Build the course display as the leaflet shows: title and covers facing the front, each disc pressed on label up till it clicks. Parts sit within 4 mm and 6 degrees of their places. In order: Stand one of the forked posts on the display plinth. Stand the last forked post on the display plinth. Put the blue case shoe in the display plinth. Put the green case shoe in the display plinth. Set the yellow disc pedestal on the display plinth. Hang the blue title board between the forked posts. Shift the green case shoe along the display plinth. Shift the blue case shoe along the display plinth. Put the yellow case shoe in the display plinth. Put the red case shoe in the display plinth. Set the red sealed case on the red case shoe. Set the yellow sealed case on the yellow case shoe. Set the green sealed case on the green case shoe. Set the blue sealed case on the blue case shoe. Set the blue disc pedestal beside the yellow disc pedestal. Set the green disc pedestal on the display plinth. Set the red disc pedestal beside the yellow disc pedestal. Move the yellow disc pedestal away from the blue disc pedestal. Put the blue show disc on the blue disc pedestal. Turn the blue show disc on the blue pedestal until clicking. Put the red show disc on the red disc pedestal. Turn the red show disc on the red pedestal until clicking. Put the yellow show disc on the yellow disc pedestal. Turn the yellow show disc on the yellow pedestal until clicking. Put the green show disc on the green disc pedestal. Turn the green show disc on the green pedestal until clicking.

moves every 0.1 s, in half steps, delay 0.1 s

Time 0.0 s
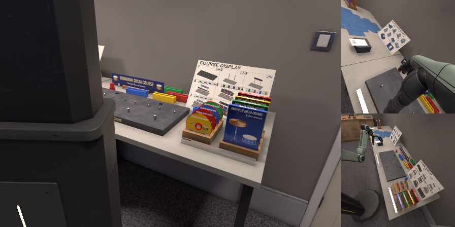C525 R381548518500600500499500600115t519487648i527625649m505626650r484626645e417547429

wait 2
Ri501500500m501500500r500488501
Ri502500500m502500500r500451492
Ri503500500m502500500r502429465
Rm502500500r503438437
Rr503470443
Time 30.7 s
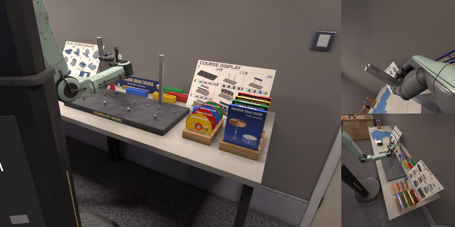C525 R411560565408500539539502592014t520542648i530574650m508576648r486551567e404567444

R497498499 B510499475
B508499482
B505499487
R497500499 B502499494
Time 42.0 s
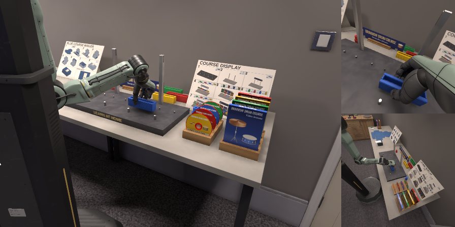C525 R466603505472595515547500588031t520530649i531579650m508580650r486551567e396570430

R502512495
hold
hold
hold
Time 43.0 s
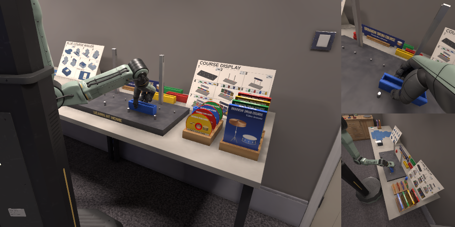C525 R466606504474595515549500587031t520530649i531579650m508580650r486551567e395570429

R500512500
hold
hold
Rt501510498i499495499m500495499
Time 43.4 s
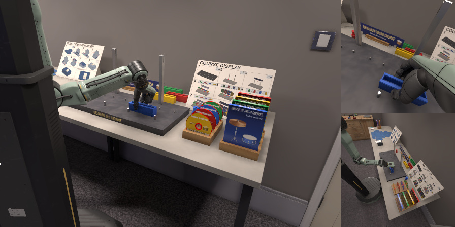C525 R467607504475596515549499587033t520528649i531580650m508580650r486551567e395570429

R500500500t500499500i500499500m500499500
Ri500501500m500501500
R500498500
Rt500500499i500501500m500501500
R500496500t500499500i500501500m500501500
R500488500t500496500i500506500m500506500r500500501
R500478500t500493500i500509500m500508500r500498505
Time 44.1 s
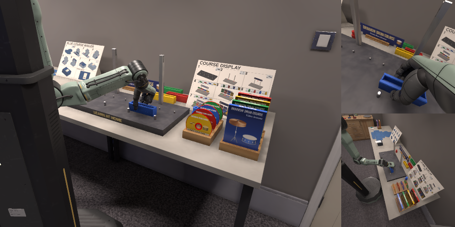C525 R467607503474596515549500587036t520527649i531581650m508582650r486551567e395570429

R500472500t500495500r500499506
R499466503t500498500r500499506
R498464519499500498500r500499507
R497462537496498495500
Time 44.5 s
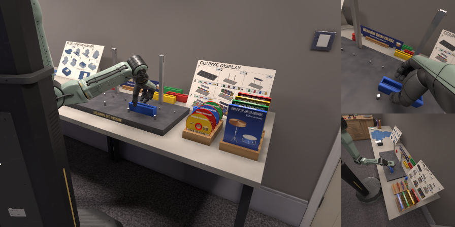C525 R466600504475596515550499587049t519522649i531590650m508590650r486550574e396570430

R495462562491498491500r500499504
R494460587491498489500
R493458604490496487500r500500501
R496456614489496485500
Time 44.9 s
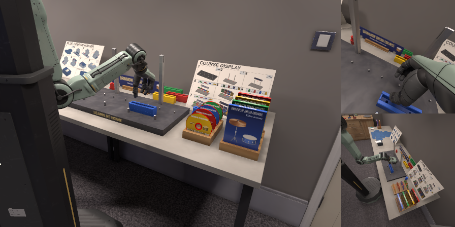C525 R466592519482598508548502588049t520522649i531590650m508590650r486549579e405569439

R506458618490498487500
R519462617491500489500
R535466614492502493500
R548468610493504494500
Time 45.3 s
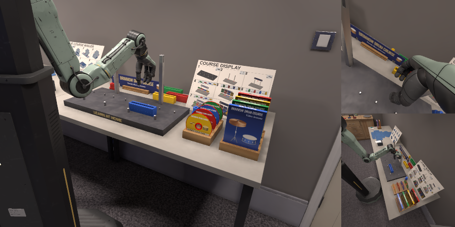C525 R469583545490600499547506588049t520522649i531590650m508590650r486549579e417562459

R559472605497504497500
R567474601498504496500
R568476594
R565478589503502497500
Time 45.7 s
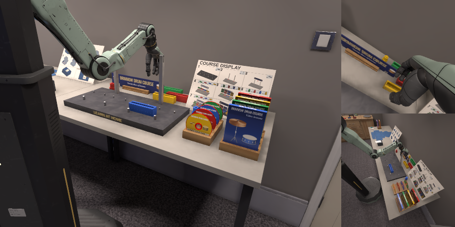C525 R482577568492600495550509586049t520522649i531590650m508590650r486549579e430547480

R565480584504500494500
R564480581507498490500
R559480574509496491500
R553484568509496491500
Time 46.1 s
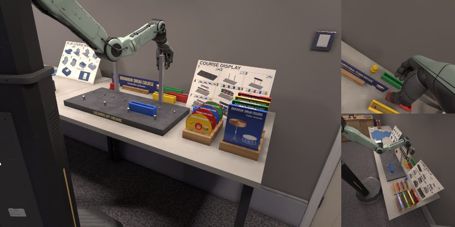C525 R495573587495600496549506587049t520522649i531590650m508590650r486549579e439530493

R544488557507496492500
R531492543
R522496528505500496500
R514498516
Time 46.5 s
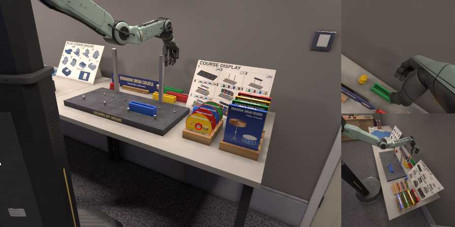C525 R503570599499600499547502588049t520522649i531590650m508590650r486549579e444517501

R508502507
hold
hold
hold
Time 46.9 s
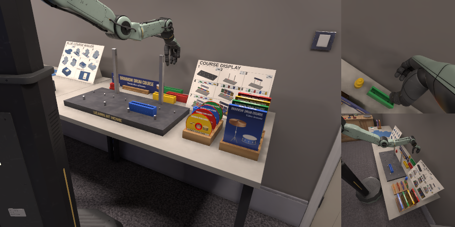C525 R504570600500600500547500588049t520522649i531590650m508590650r486549579e444515501

hold
hold
R502506499e502506499
R500518500e502518499
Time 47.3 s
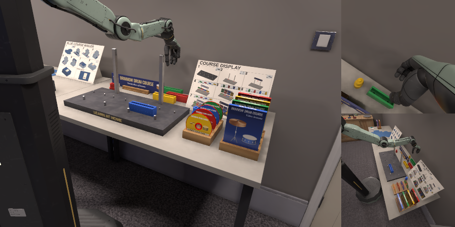C525 R505570600500600500547500588049t520522649i531590650m508590650r486549579e444516501

R500532500e500532500
R500544500e500540500
R500552500e502542499
R500546500e500542500
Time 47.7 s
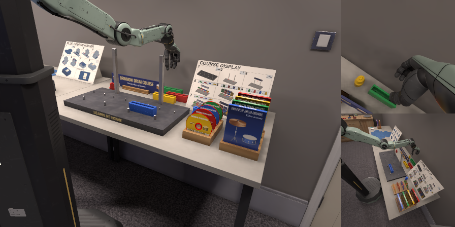C525 R505580600500600500547500588049t520522649i531590650m508590650r486549579e444524501

R499544498e500542500
R499538498e500540500
R500538500e500538500
R500538500e500538500
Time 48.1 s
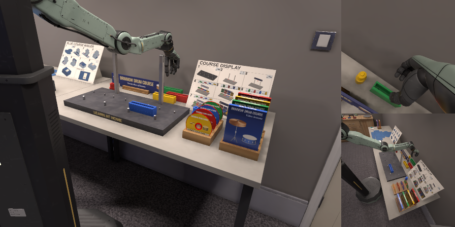C525 R505589600500600500547500588049t520522649i531590650m508590650r486549579e444533501

R500536500e500538500
R500536500e500538500
R500536500e500538500
R500536500e500538500
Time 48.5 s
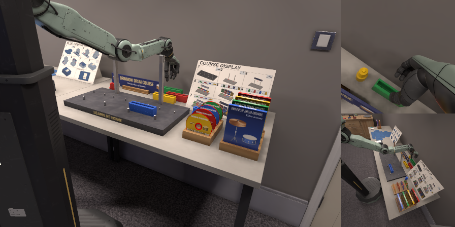C525 R505597600500600500547500588049t520522649i531590650m508590650r486549579e444541501

R500536500e500540500
R498538501e500540500
R498534501e500540500
R500522500e500532500
